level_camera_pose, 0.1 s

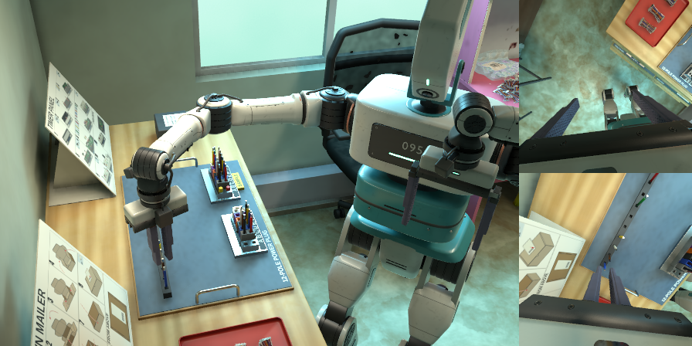R -205 905 935, 1 100 1, 81 -1 58, 18. L 371 721 830, 0 100 0, -86 0 51, 128. Base. Camera 1035, 1 58 81, 100 -2 0
R449726484501600501581499558018 L593680457500600500414500551128 B500500500

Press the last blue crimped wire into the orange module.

R448729484500600500581500558018 L593680458
